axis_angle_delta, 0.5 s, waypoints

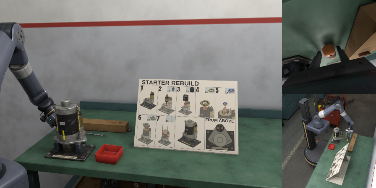R 546 54 16, 16 -63 -76, 97 25 0, 52. Camera -300 -674 495, 88 38 -27, 39 -92 -2

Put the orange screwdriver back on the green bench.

position: -0.1 0.5 2.3; rotation: 0.37 0.86 -0.36 0.1
